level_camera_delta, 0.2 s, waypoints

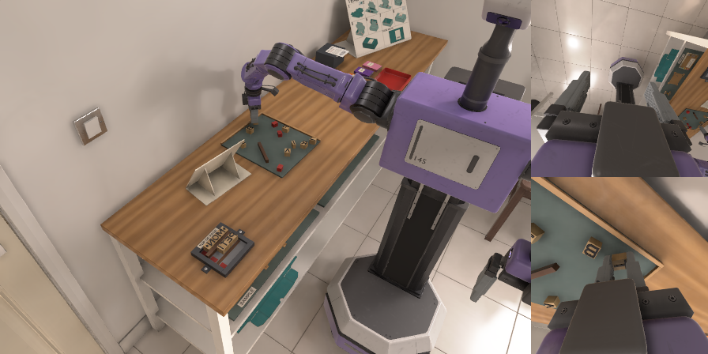R -48 984 1339, 0 100 0, -14 0 99, 24. L 379 563 279, 0 100 0, -82 0 57, 94. Base. Camera 1033, 0 71 71, 100 0 0

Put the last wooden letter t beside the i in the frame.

R498457487500498500495 L500500499 B500500500
